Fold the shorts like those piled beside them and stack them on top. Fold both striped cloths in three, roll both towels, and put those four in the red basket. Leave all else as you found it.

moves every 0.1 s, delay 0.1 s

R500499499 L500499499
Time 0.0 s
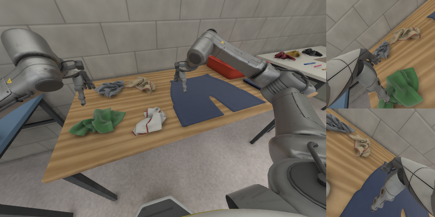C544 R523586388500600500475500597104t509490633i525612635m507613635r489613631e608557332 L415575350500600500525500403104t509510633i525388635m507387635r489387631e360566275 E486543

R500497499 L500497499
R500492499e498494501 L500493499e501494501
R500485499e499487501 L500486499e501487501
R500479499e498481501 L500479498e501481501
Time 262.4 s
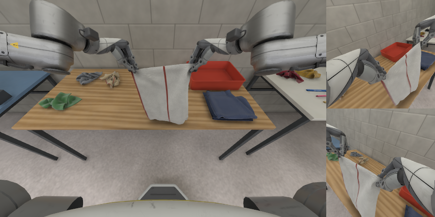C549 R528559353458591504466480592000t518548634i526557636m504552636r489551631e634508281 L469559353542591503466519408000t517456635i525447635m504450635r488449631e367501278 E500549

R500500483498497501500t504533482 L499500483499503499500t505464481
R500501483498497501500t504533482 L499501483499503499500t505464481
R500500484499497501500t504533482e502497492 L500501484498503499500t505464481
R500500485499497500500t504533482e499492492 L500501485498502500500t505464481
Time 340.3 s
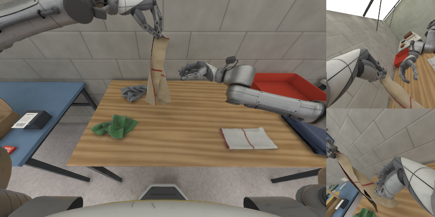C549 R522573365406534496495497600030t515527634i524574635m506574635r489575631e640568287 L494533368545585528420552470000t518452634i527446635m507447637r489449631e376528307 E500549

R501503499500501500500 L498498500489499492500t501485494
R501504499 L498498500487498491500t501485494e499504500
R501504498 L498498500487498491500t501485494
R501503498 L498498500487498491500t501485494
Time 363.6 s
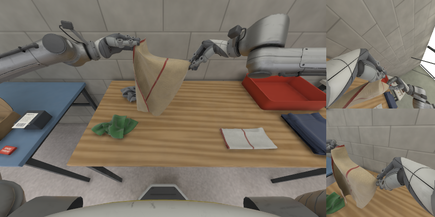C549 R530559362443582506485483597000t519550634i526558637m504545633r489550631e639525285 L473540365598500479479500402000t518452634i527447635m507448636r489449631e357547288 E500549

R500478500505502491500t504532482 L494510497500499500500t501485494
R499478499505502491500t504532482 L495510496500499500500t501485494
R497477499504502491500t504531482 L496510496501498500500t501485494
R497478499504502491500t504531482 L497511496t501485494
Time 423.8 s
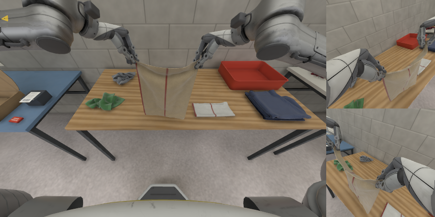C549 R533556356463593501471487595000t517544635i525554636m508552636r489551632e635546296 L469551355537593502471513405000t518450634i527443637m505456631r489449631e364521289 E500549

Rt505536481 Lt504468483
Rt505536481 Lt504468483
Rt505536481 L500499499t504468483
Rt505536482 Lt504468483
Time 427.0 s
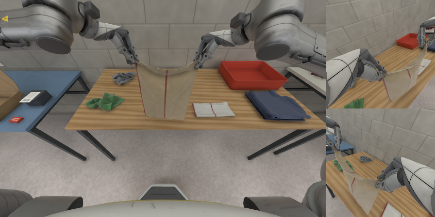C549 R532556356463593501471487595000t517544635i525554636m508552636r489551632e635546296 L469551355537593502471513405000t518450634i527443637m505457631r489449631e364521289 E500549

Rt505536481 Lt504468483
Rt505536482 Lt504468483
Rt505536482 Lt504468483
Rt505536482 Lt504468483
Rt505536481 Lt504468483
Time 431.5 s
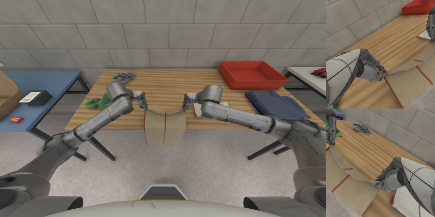C549 R532633365480598495479501598000t517544635i525554636m508552636r489551632e625593295 L469631367520598495480499402000t519449634i527442637m505457631r489449631e390617291 E500549

R500512524501504497500t505536482 L500514526501496504500t504469483
R500512525502504496500t505536482 L500514526501496503500t504469483
R499512525502503496500t505536482 L500514527502497503500t504469483
R499511525501503497500t505536482e484501514 L501513527502497503500t504469483
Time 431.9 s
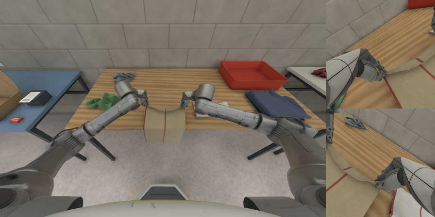C549 R533639376484599497484501599000t517544635i525554636m508551636r489551632e618596300 L469638378516599497484499401000t519449634i527442637m505457631r489449631e396616295 E500549

R499508527501503497500t505536482 L501509529501497503500t504469483
R500506529t505536482 L500508529501497503500t504469483
R499505530501502498500t505536482 L500506530501498502500t504469483
R500505530501502497500t505536482 L500506530501498502500t504469483
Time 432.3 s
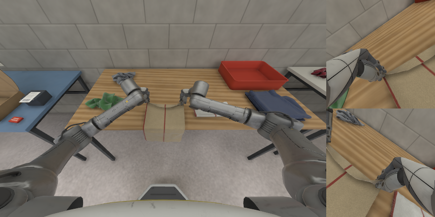C549 R532643388488599498487501599000t517544635i525554636m508551636r489551632e612596305 L469642390511599498488500401000t519449634i527442637m505457631r489449631e402615301 E500549

R499504530501502497500t505536482 L500506531501498502500t504469483
R499505530501502498500t505536482 L500506531501498503500t504469483
R500504530501502498500t505536482 L501506530501498503500t504469483
R500504528501502498500t505536482 L500505529t504469483
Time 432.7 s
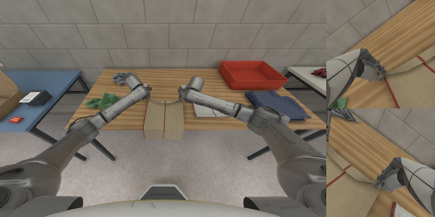C549 R532646400491600498490501599000t517544635i525554636m508551636r489551632e604595311 L469645404508600499490499400000t519449634i527442637m505457631r489449631e409611308 E500549

R500503527501502498500t505536482e478494515 L500505527501499501500t504469483
R500504526t505536482e479493514 L500504526501499501500t504469483
R500504525501501499500t505536482 L500504526501499501500t504469483
R500504525t505536482 L500503526501498501500t504469483
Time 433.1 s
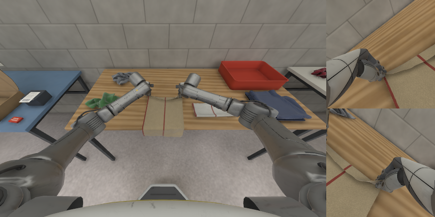C549 R533648412493600498492501600000t517544635i525554636m508551635r489551632e596593317 L470648415506600499491499400000t519449634i527442637m505457631r489449631e417607314 E500549

R500504525501501499500t505536482 L500503526t504469483
R499502520t505536482 L500502521501499501500t504469483
R499501510t505536482 L500501511t504469483
Rt505536482 Lt504469483
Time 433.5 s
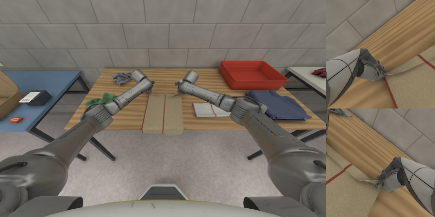C549 R532650421494600499493501600000t517544635i525554636m508551635r489551632e587591321 L469650425505600499493499400000t519449634i527442637m505457631r489449631e425601319 E500549

Rt505536482 Lt504469483
R500498497501500499500t505536482 L500498498501500500500t504469483
R500499498t505536482 Lt504469483
Rt505536482 Lt504469483
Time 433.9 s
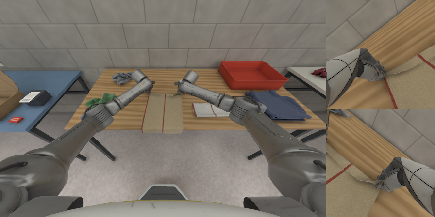C549 R532649422495600500493500600000t517544635i525554636m508551635r489551632e586591322 L470650426505600500493500400000t519449634i527442637m505457631r489449631e426601320 E500549

Rt505536482 Lt504469483
Rt505536482 Lt504469483
Rt505536482 L499498499t504469483
Rt505536482 L499498499t504469483
Rt505536482 Lt504469483
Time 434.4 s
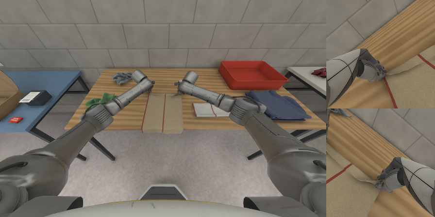C549 R532649422495600500493500600000t517544635i525554636m508551635r489551632e586591322 L469650426505600500493500400000t519449634i527442637m505457631r489449631e426601320 E500549

Rt505536482 Lt504469483
Rt505536482 Lt504469483
Rt505536482 Lt504469483
Rt505536482 Lt504469483
Rt505536482 Lt504469483
R500499499t505536482 Lt504469483
R500498502t505536482 Lt504469483
R500498505t505536482 L500498498t504469483
R499498507t505536482 Lt504469483
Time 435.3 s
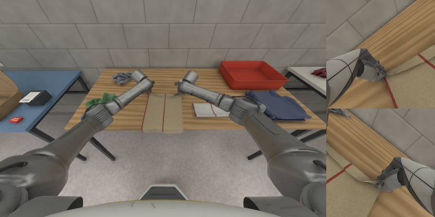C549 R533649423495600500493500600000t517544635i525554636m508551635r489551632e586591322 L469649426505600500493500400000t519449634i527442637m505457631r489449631e426601320 E500549

R500497507t505536482 L499496499t504469483
R500490501503500500500t505536482 L499490497503500500500t504469483
R500483495506501501500t505536482 L500482494506500500500t504469483
R500479491508501501500t505536481 L500478492507499499500t504469483e486503495
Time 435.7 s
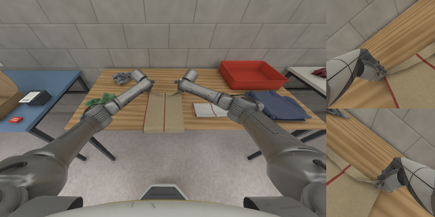C549 R532647424495600502493498600000t517544635i525554636m508551635r489551632e584590322 L469647425505600503493503400000t519449634i527442637m505457631r489449631e425601319 E500549

R499478490508500501500t505536481 L499476491507499499500t504469483
R500481487508500500500t505536481 L499479488508500499500t504469483
R500484483508500500500t505536481 L499483483508500499500t504469483
R500484481509501501500t505536481 L499484480509500499500t504469483
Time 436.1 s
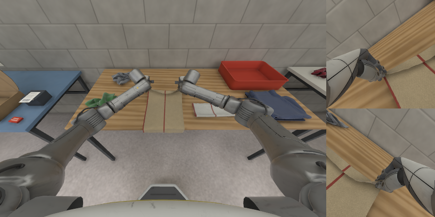C549 R532639421494599514494486599000t517544635i525553636m508551635r489551632e592592319 L469638422506599514494514401000t519449634i527442637m505457631r489449631e418604316 E500549

R499484480509501501500t505536481e517507488 L499483478509499500500t504469483
R500486477509500501500t505536481 L500486476509499500500t504469483
R500490475509500500500t505536481 L500489475509500499500t504469483
R500491475509500501500t505536481 L500491474509500499500t504469483
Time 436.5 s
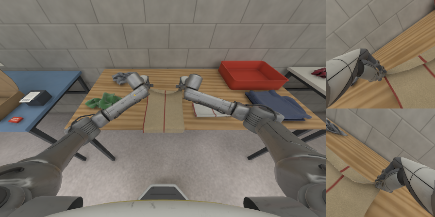C549 R532633413493596527495473596000t517544635i525553635m508551635r489551632e600595313 L469632414506596527495527404000t519449634i527442637m505457631r489449631e411610309 E500549

R500492475509501501500t505536481 L500491473509500499500t504469483
R500494474509501501500t505536481 L500494472509499499500t504469483
R500497473509500500500t505536482 L500498471509499499500t504469483e491517477
R500500472509500500500t505536482 L500500471509500499500t504469483
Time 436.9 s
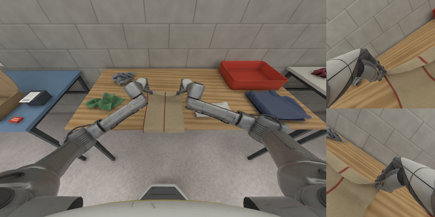C549 R532630403492592539496460592000t517544635i525553635m508551635r489551632e606602306 L469629403507591540496540408000t519449633i527442637m505457631r489449631e406618300 E500549

R500501472509500500500t505536482e508516480 L500500471509500500500t504469483
R499503473509501501500t505536482e507517479 L500503472509500500500t504469483
R499506474509501501500t505536482 L500507473509500499500t504469483
R499508474509500501500t505536482 L500509473509500499500t504469483
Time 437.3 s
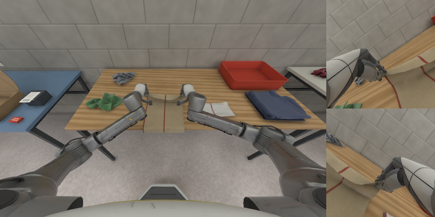C549 R532630393492586551497449586000t517543635i525553635m508551635r489551632e610609297 L469629393508585551496552415000t519449633i527442637m505457631r489449631e402625289 E500549

R500509474509500501500t505536482 L500509473509499499500t504469483
R500511476510500501500t505536482 L500511474509499499500t504469483
R500514478510501500500t505536482e500519476 L500515477509499499500t504469483e501517468
R500516479509501500500t505536482 L500517478509500500500t504469483
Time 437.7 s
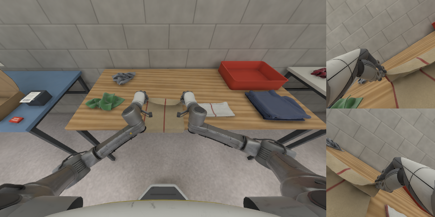C549 R532634383491578562498438578000t517543635i525553635m508551635r489551632e611618286 L469633382508578562498562422000t519449633i527442637m505457631r489449631e402634276 E500549

R500516480509501501500t505536482 L500517479509500500500t504469483
R500517483509500501500t505536482 L500518481509500499500t504469483
R499519485509500501500t505536482 L499520485510500499500t504469483
R500521487509500500500t505536481 L499522487510500499500t504470483e509511471
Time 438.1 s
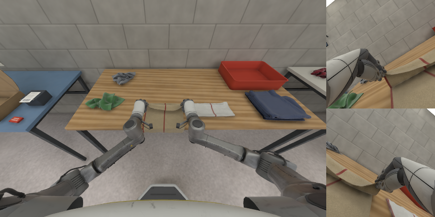C549 R532641377491569572499428569000t517543635i525553635m508551635r489551632e611625276 L469640375508569572499572431000t519449633i527442637m505457631r489449631e404640262 E500549

R500520488509500500500t505537481 L500522487509500499500t504470483e507508476
R500513492506500501500t505537481 L500515491506500499500t504470483
R499505496t505537481 Lt504470483
Rt505537481 Lt504470483
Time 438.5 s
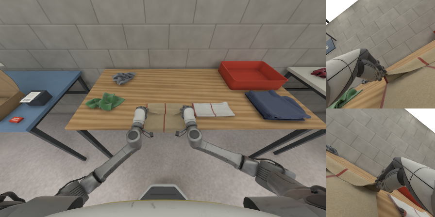C549 R532647373491561578500421562000t517543635i525553635m508551635r489551632e609629269 L469647371509561579500579439000t519449633i527442637m505457631r489449631e407644252 E500549

Rt505537481 Lt504470483
Rt505537481 Lt504470483
Rt505537481 Lt504470483
Rt505537481 Lt504470483
R500498500t505537481 L500499499t504470483
Rt505537481 Lt504470483
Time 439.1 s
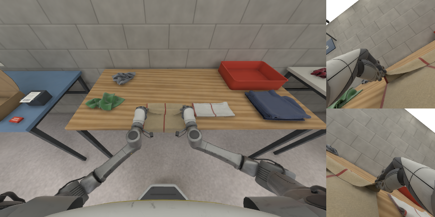C549 R532647373491562578500421562000t517543635i525553635m508551635r489551632e609630269 L469647372509561579500579439000t519449633i527442637m505457631r489449631e406644252 E500549

Rt505537481 Lt504470483
Rt505537481 Lt504470483
Rt505537481 Lt504470483
R500501498501500499500t505537481 L499501498501500500500t504470483
R498504495503500499500t505537481 L497504495503500501500t504470483
R496507493505501499500t505537481 L495507492504500501500t504470483
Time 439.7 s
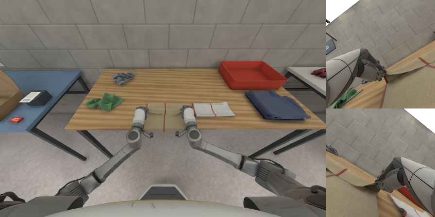C549 R532648373491561579499421561000t517543635i525553635m508551635r489551632e609629269 L469647371509560579500580439000t519449633i527442637m505457631r489449631e406644251 E500549

R495507493505501499500t505537481 L495509490505500501500t504470483
R496506494504500500500t505537481 L497507492504500500500t504470483
Rt505537481 L498504496t504470483
R500501499501500500500t505537481 L499501499501500500500t504470483
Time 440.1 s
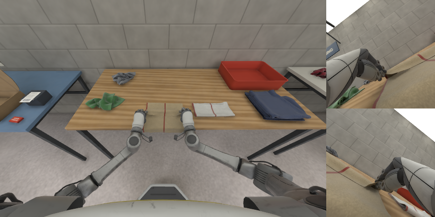C549 R531650371492556582499417556000t517543635i525553635m508551635r489551632e607632268 L467650368508556583499583444000t519449633i527442637m505457631r489449631e405643249 E500549

Rt505537481 L500499499t504470483
Rt505537481 Lt504470483
Rt505537481 Lt504470483
Rt505537481 Lt504470483
Rt504534483i495482491m497492495r500501500 Lt503473485i493523490m501500500r500499500
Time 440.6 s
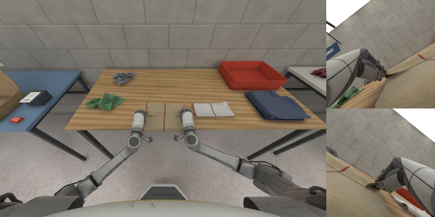C549 R531650371492556583499417556000t517543635i525553635m508551635r489551632e607632267 L467650368508555583499583445000t519449633i527442637m505457631r489449631e404643248 E500549

Rt502519491i498494496m498500498r500507500 Lt500488493i496510496m501491502r500497499
Rt499499498i500508500m500512501r500511500 Lt498509500i498498498m500479506r500484502
Rt498490499i500514500m501512500r500513500 Lt497518502i498491499m501478505r500487500
Rt498487500i499514500m501516501r500508499 Lt496520502i499486500m501482504r500492499
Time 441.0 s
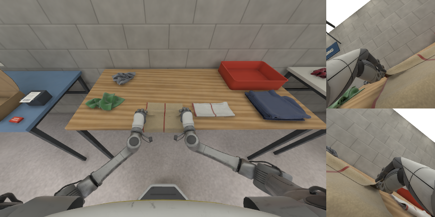C549 R531650371492556583499417556000t518544633i525558635m506557635r489559631e607632267 L467650368508555583499583445000t518451632i526439636m506447633r489440632e404643248 E500549

Rt498489501m500509500r500507500 Lt497515501i499492499m500491500r500495499
Rt499497501i500503500m500504501 Lt499504500i500498499m500496500
Ri500499500
Rm500499500 Lt500498500i500501500
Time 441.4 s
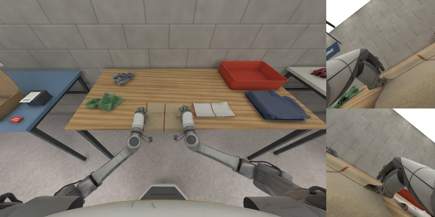C549 R531650371492556583499417556020t516533634i525569635m506568636r489568631e607632267 L467650368508555583499583445020t515468634i525431635m507432635r489432631e404643248 E500549

Ri500499500
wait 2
R500498492502499500500 L500498492502501500500
R500497484504499500500e506498495 L500497485504501500500
R500496480505499500500 L501497481505501500500
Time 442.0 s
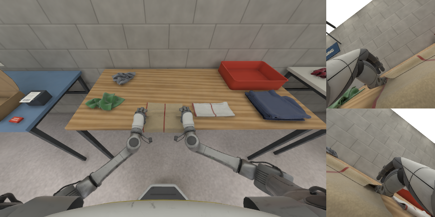C549 R531650369492555583499416555018t516533635i525568635m506568635r489568631e607632267 L467650366508554584499584446019t516467634i525432635m507432635r489432631e404643248 E500549

R499496481505498500500 L501497482505501499500
R500496482505498500500 L501497483505502499500
R500497483505499501500 L500497484504502500500
R500498488503499501500 L500497489503501500500
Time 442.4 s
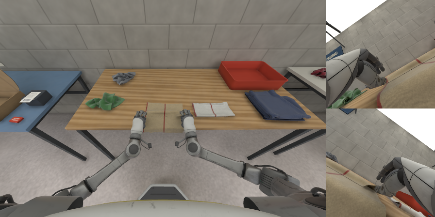C549 R531648362490548587498413548018t516533635i525568635m506568635r489568631e610631263 L468649360510548587498588452019t516467634i525432635m507432635r489432631e400642244 E500549

hold
hold
L500500500
hold
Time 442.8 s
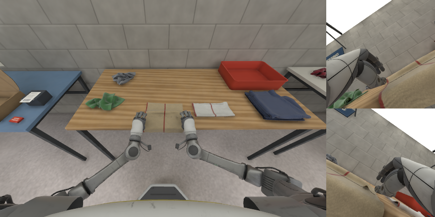C549 R531648360489547588498412547018t516533635i525568635m506568635r489568631e611631262 L468648358511546588498589454019t516467634i525432635m507432635r489432631e398641243 E500549

hold
R499496486504499500500t500497500i500503500m500504500r500504500 L502496486504501500500t499504500i500496500m500496500r500496500
R498494472508498499500t499494500i500507500m500507500r500507500 L504493474508502500500t499507500i500493500m500493500r500492500
R498492465510497499500t499491499i500510500m500510500r500510500 L504492468510503500500t498510500i500490500m500490500r500489500
R499492465510497500500t498489499i500511500m500511500r500510500 L504492468510504500500t498510500i500489500m500489500r500489500
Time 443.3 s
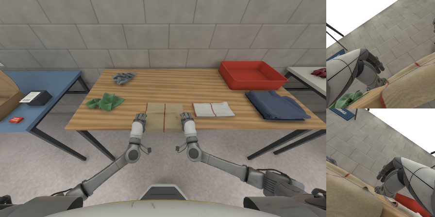C549 R530647354488542590497409542024t515531635i525571635m506571635r489572631e612631259 L469647353512542590497591458026t515470634i525428635m507428635r489428631e397641240 E500549

R498492467510497500500t498489500i500511500m500511500r500511500e509496491 L505492469510504500500t498511500i500489500m500489500r500489500
R498495467510497500500t498489500i500511500m500511500r500511500 L505494470510503500500t498511499i500489500m500489500r500489500
R498503473510497501500t498489500i500511500m500511500r500511500 L504503473510502499500t498511499i500489500m500489500r500489500
R497513478510497502500t498489500i500511500m500511500r500511500 L503513476510503499500t498511500i500489500m500489500r500489500
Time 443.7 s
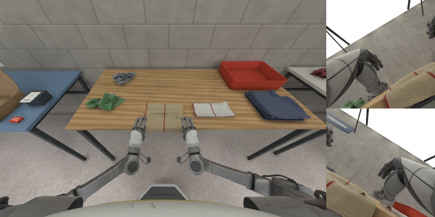C549 R529643341484529594495404529051t513517634i525585635m506585635r489585631e616630254 L471644341516529594496596471053t513483634i525414635m507414635r489414631e392638237 E500549

R496519481510497502500t498489500i500511500m500511500r500511500 L503519478510503498500t498511500i500489500m500489500r500489500
R497521483509498501500t498489500i500511500m500511500r500511500 L503521481509503498500t498511500i500490500m500490500r500490500
R498525490507498501500 L503525487508502498500m500493500
R498530497506499501500 L502530496506501499500
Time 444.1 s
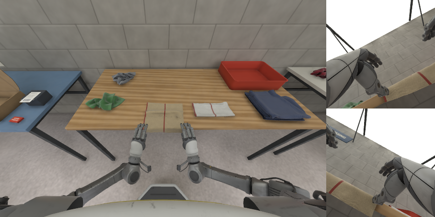C549 R528650333480515597497401515079t511504634i525599635m506599635r489600632e613632253 L472650332520515597497599485081t511497634i525400635m507401635r489400632e392638237 E500549

R498533502505500501500 L501533501505500499500
R499531502504500501500 L501531502504500499500
R499519501 L501519500
L501506499
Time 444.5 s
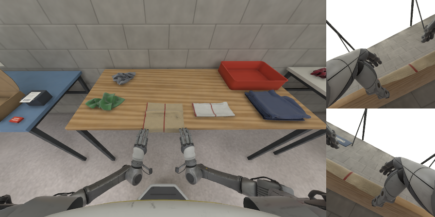C549 R527662333479507597499400507087t510499634i525603635m506603635r489603632e605637255 L473662331521507598499600493088t510501634i525397635m507397635r489397631e399642242 E500549

L500500499
hold
hold
hold
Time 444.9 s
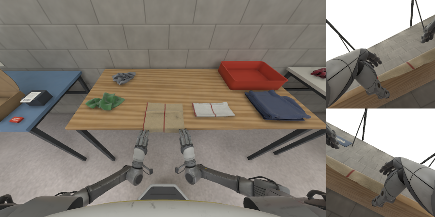C549 R527664333479507597499400507087t510499634i525603635m506603635r489603632e603638255 L473664331521506598499600494088t510501634i525397635m507397635r489397631e400642242 E500549

R500500500 L500500500
L499500500
hold
hold
hold
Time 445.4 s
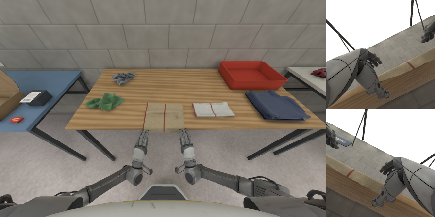C549 R527664333479507597499400507087t510499634i525603635m506603635r489603632e603638255 L473664331521507598499600493088t510501634i525397635m507397635r489397631e399642242 E500549

R501498509 L500497508
R502496519 L500496516
R502495525 L500495520
R501495525 L499495519e503501510
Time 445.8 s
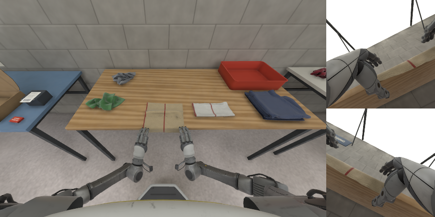C549 R528663338479507597499400507087t510499634i525603635m506603635r489603632e603637258 L473664336521507598499600493088t510501634i525397635m507397635r489397631e400642245 E500549

R501494524 L499494519
R501494521 L499494518
R501491514 L500491511
R501488505 L500488503
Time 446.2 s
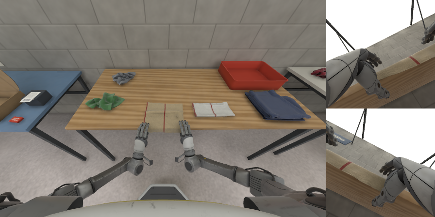C549 R528661348479507597499400507087t510499634i525603635m506603635r489603632e602636263 L473661344521506598499600494088t510501634i525397635m507397635r489397631e401642249 E500549

R501486499 L499486499
R500486497 L499486498
R500491495 L500491496
R500496492 L500495494
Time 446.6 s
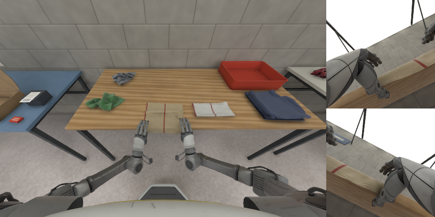C549 R528656348479507597498400507087t510499634i525603635m506603635r489603632e605634264 L472656344521507598499600493088t510501634i525397635m507397635r489397631e398641249 E500549

R500498489 L500498493
R500498488 L500498493
R500498488 L500498493
R500498490 L500497493
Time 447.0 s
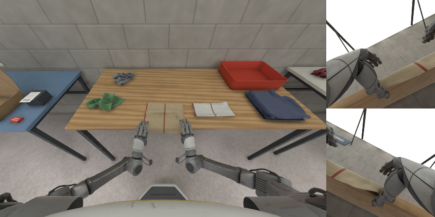C549 R528655344479507597499400507087t510499634i525603635m506603635r489603632e606634262 L472655341521507598499600493088t510501634i525397635m507397635r489397631e397640247 E500549

R500495493 L500495495
R500492495 L500492496
R500490497 L500490497
R500489497 L500490497
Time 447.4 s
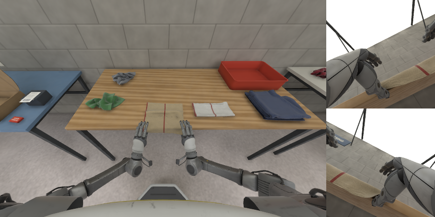C549 R528653341479507597498400507087t510499634i525603635m506603635r489603632e608634260 L473653339521507598499600493088t510501634i525397635m507397635r489397631e396640246 E500549

R500489498 L500490498
R500490498 L500490498
R500490498 L500490497
R500491497 L500490497
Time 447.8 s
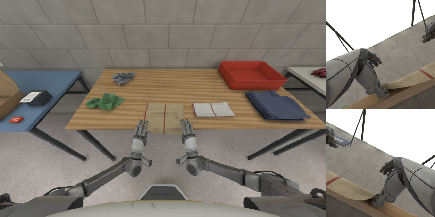C549 R528649341479507597499400507087t510499634i525603635m506603635r489603632e610633259 L473649339521507598499600493088t510501634i525397635m507397635r489397631e395639245 E500549

R500494498
hold
hold
hold
L500499497
